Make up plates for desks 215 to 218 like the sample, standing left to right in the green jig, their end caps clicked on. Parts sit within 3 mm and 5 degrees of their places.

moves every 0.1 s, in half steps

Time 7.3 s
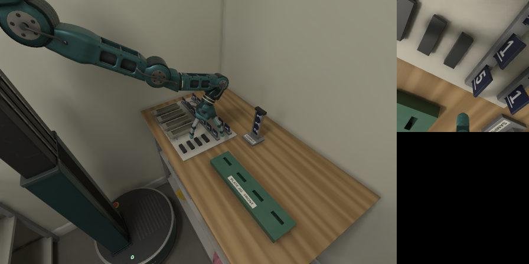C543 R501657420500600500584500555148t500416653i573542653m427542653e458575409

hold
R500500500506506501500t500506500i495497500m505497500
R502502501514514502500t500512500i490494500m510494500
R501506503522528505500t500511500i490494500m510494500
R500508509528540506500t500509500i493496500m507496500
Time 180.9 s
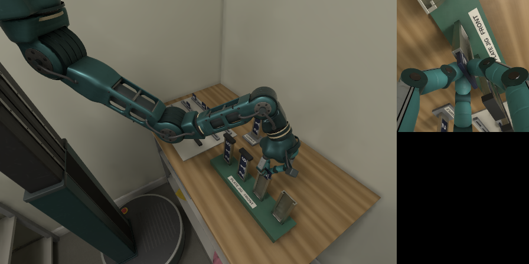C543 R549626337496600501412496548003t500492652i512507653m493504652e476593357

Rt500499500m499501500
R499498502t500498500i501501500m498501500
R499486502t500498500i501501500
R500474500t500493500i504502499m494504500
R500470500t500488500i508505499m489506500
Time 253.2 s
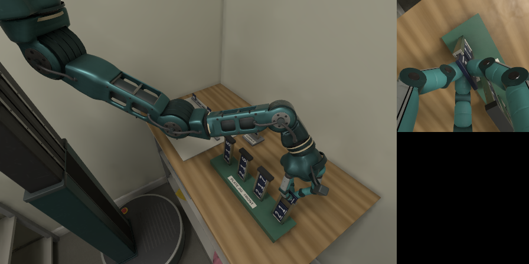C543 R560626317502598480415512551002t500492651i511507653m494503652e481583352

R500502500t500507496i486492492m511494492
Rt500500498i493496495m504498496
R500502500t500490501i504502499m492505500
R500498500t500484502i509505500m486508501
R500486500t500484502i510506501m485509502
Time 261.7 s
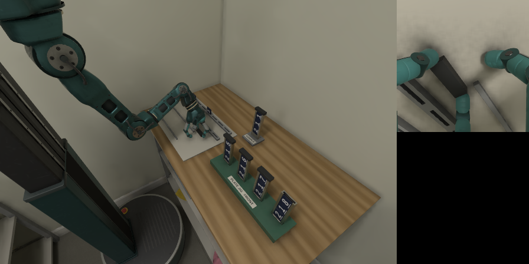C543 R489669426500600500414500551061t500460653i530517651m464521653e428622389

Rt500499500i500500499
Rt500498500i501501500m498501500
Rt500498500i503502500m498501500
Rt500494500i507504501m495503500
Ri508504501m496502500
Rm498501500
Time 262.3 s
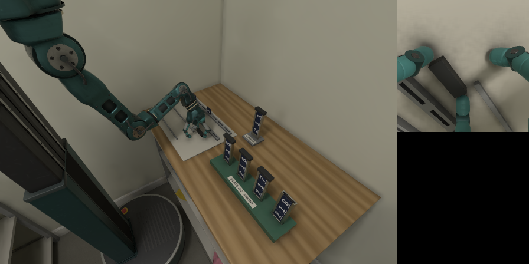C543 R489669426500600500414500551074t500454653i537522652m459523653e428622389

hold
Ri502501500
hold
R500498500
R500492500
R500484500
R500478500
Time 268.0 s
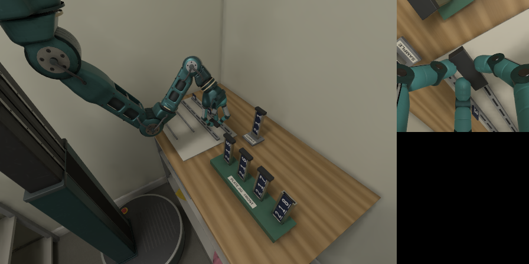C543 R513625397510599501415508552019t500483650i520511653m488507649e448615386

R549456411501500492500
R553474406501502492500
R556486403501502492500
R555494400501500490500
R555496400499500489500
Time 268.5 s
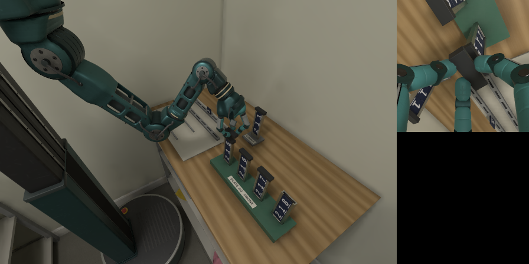C543 R527618372518598502416514552019t500483650i520511653m488507649e457611375

R555498400499502489500
R556498403501502490500
R556498401501502490500
R556500401499502489500
R556500401499500489500
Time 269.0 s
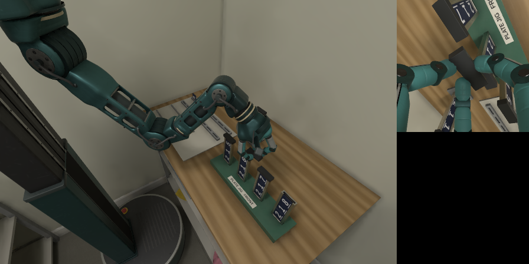C543 R542617346525597502418520554019t500483650i520511653m488507649e462607361

R555498405501500490500
R549500411501502490500
R542502424499502489500
R535504440
R527504456500500494500
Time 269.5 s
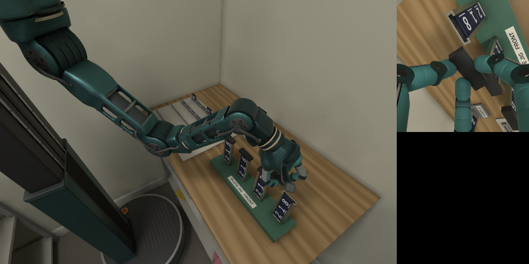C543 R554618324532595503420526554019t500483650i520511653m488507649e467600350

R517504474
hold
hold
hold
hold
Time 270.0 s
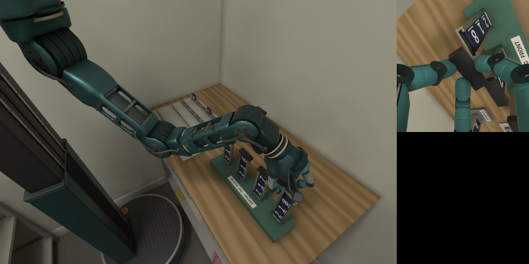C543 R556618320534594503420527554019t500483650i520511653m488507649e468599348

R494496523500496500500
R490492549500492500500
R483488575500486500500
R479486594501484503500
R478484604501482503500
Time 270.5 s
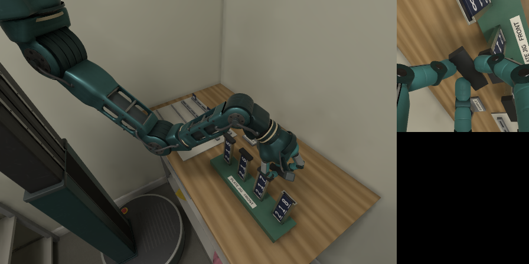C543 R553616335533594506416527547019t500483650i520511653m488507649e466603354

R477484606501480503500
R478486604501480503500
R477486600501482503500
R481488589502484501500
R483488575502486501500
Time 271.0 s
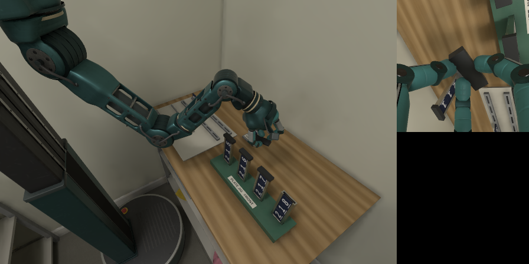C543 R548612361531594512409526533019t500483650i520511653m488507649e464606364

R487492557501490503500
R491494539501492503500
R497496520
hold
R500500500
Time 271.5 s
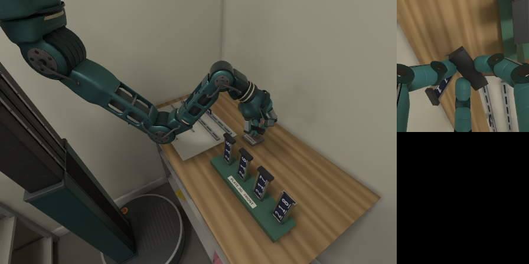C543 R546611370529595514407525528019t500483650i520511653m488507649e464606368

hold
hold
B500500493
B500500481
B500500466
R499500496 B500500453
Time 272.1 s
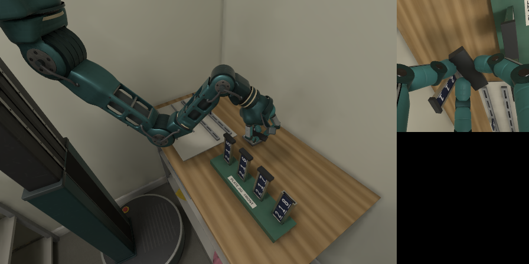C543 R546611363530595513409525532019t500483650i520511653m488507649e465606364

B500500443
R499500496 B500500434
B500500428
B500500423
B500500422
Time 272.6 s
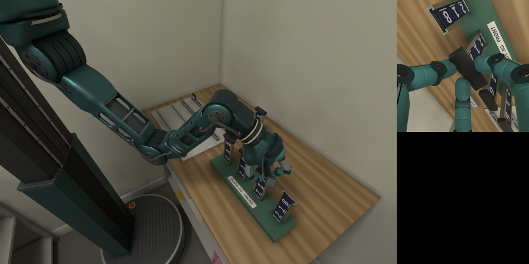C543 R541611321532595504421525556019t500483650i520511653m488507649e463606346

B500500424
B500500429
B500500436
B500500445
B500500457
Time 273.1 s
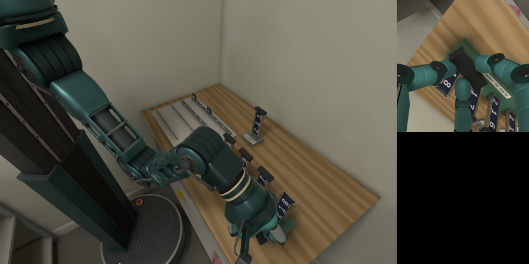C543 R527611286532595497436524573019t500483650i520511653m488507649e458606329

B500500470
R503500503 B500500484
R504500505
hold
hold
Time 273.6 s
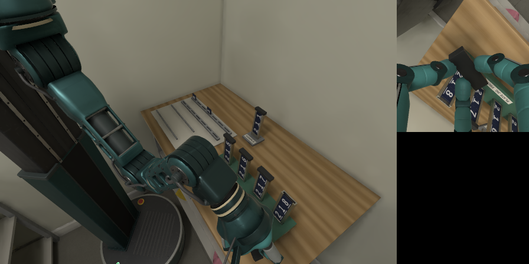C543 R525611281532595495439525575019t500483650i520511653m488507649e456606325

hold
hold
R513504517500496500500
R531508537501494502500
R549512557503490503500
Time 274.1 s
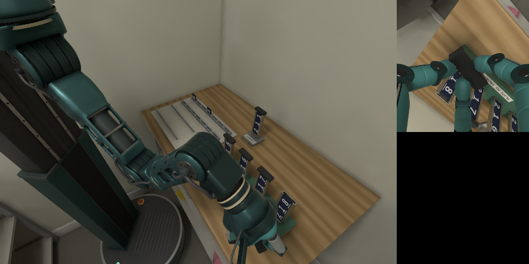C543 R529612286532595497437524574019t500483650i520511653m488507649e457606327

R561512570503486503500
R568514578502484501500
R569516580502486501500
R566516579504486501500
R562514574504486501500
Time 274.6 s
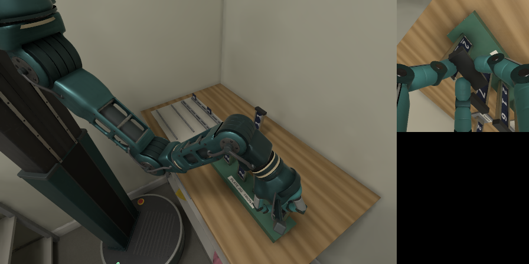C543 R546616307529596504427520565019t500483650i520511653m488507649e465603335

R556512565502486501500
R547512555502488501500
R535508542502492501500
R525506530
R513500515500498500500
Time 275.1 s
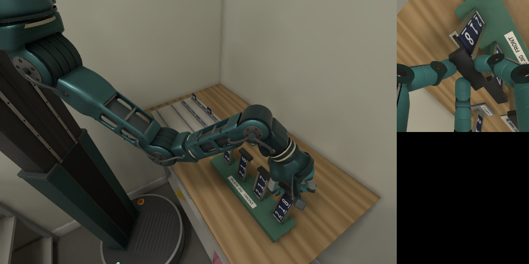C543 R556618319527596507422518560019t500483650i520511653m488507649e471599340

hold
hold
hold
hold
hold
R499502498
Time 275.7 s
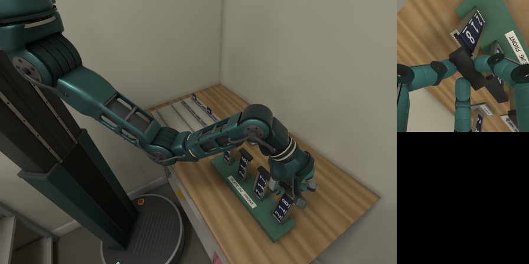C543 R556618319527596507421518559019t500483650i520511653m488507649e471599341

hold
R499500498
hold
hold
R505514495
R509526489499500498500
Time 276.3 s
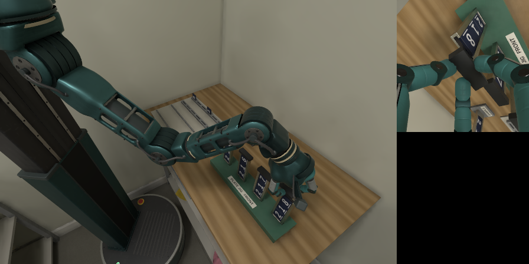C543 R557619318527596507421518559019t500483650i520511653m488507649e471599340

R509532487
R507528490
R505522495
R502516499
R502510499
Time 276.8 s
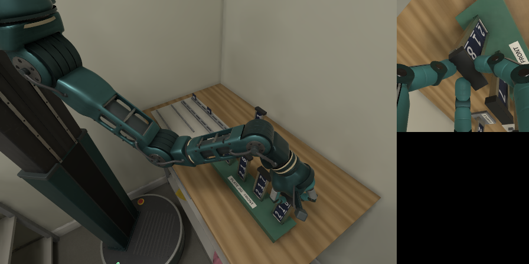C543 R558626316528596507421518559019t500483650i520511653m488507649e470600340

R502504501
R507500502499500502500
R512500505497498505500
R515500502493498510500
R515500496488500518500
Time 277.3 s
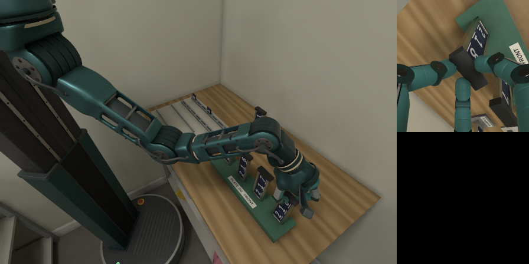C543 R561627316522597504420516558019t500483650i520511653m488507649e473597340

R513500496486502525500
R511502501485500529500
R507504504486500531500
R507506502488500530500
R504506501498498523500
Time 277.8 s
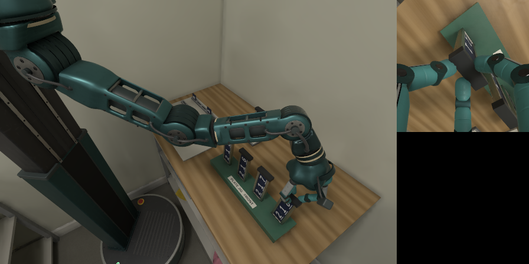C543 R562628316496600493418501557019t500483650i520511653m488507649e485582343

R499504498507498517500
R496504499512498511500
R496502501512496507500
R496502501
R498500501
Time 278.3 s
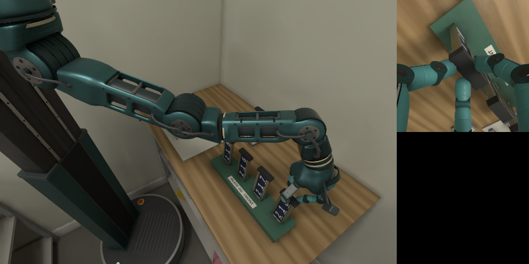C543 R561629316488599501417490554019t500483650i520511653m488507649e489572340

hold
hold
R500504500
R500506500
R500508500
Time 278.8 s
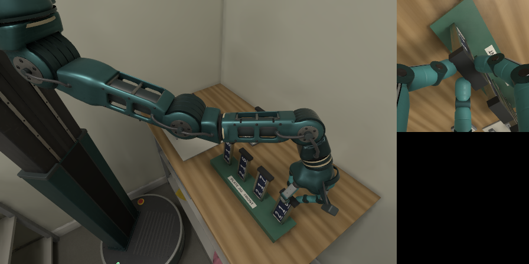C543 R561629317489599501417490554019t500483650i520511653m488507649e489572340

R500510500
hold
hold
R499498498
R499490498
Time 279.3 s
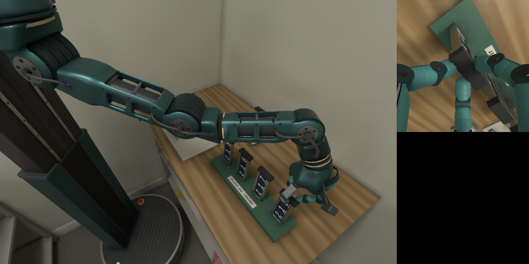C543 R561629316489599501417490554019t500484650i520511653m488507649e489572340

R500488500
hold
hold
hold
hold
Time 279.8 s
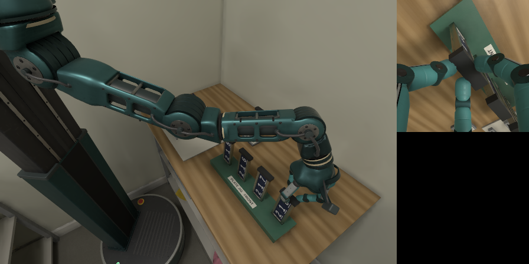C543 R561628317489599501417490554019t500484650i520511653m488507649e489572340

hold
R502498499
hold
hold
hold
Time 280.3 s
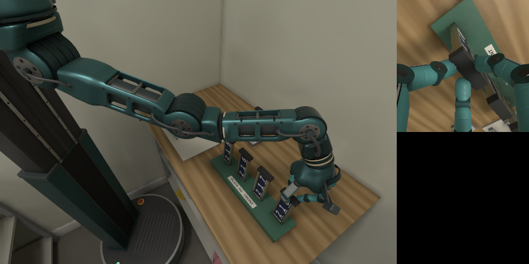C543 R562628316489599501417490554019t500484650i520511653m488507649e489572340

R500504500i481489490
R500510500t500502499i487492493m503498498
Rt500493501i498499497m493504501
R500500500t500486502i506504499m486508503
R498494501t500486502i508504500m485509503
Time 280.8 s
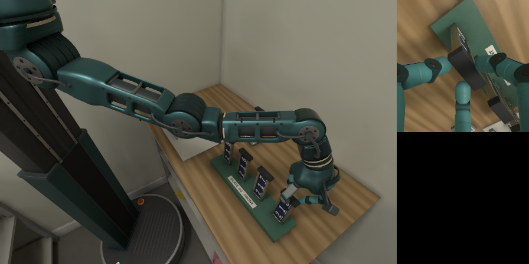C543 R562629316489599501417490554034t500474651i522513652m480512651e489571340

R498492501t500489502i508504501
R500486500t500497501i503502501m495503501
R500478500m499501500
R500470500
R500472500t500501500
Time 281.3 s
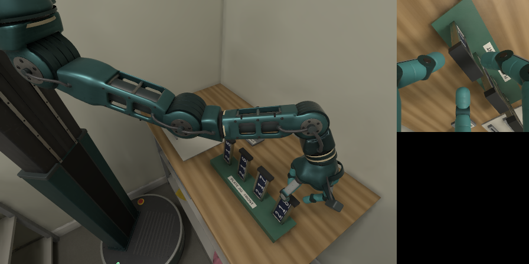C543 R562624316489599501417490555046t500468653i527516653m473516652e489571340

R500480500
hold
hold
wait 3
R498502501
hold
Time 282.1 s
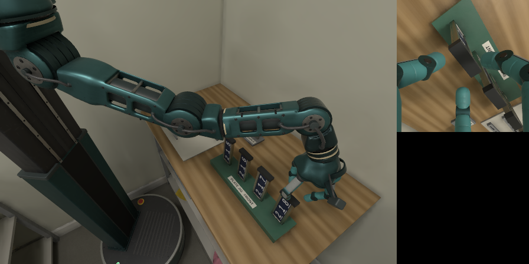C543 R561622316489599501417490554046t500469653i527516653m473516652e489571340

hold
hold
R489486499499502498500t500495500i504503500m496503501
R479472498500506494500t500489500i509505500m491505501
R462466498499510490500t500485500i513508500m487508500
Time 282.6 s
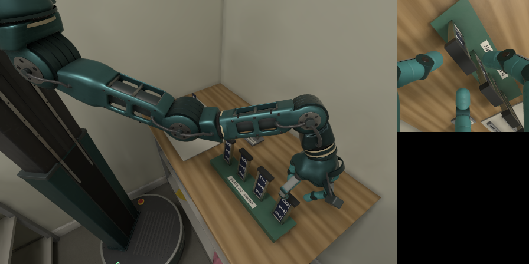C543 R560620316490599500417491555051t500466653i529517653m471517653e487575340

R448468498498512486500t500483500i515509500m485509500
R432468496499514482500t500483499i516509499m484509499
R420468496498518480500t500482499i516509499m484509499
R413468495498520478500t500487500i512507500m488507500
R418472496498518480500i508504500
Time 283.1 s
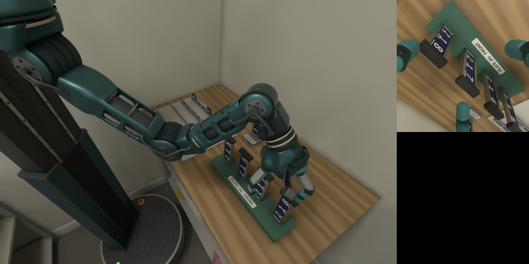C543 R542611316509600499426508567107t500437652i553531653m447531652e474596341

R428476495499516482500
R443480497499514488500
R462486498500510492500
R483494499
hold
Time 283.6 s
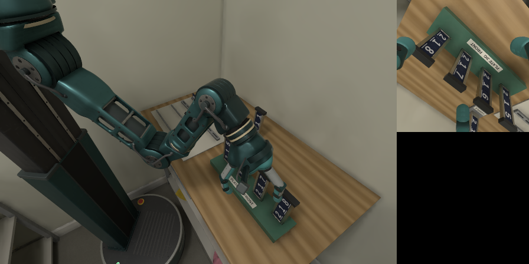C543 R529606315521598496435517574113t500435653i556533653m444532653e466604342

hold
hold
hold
hold
hold
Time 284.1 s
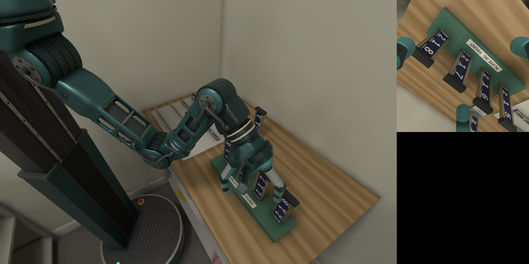C543 R529606315520598497435516574113t500435653i556533653m444532653e466604341

hold
hold
hold
hold
hold
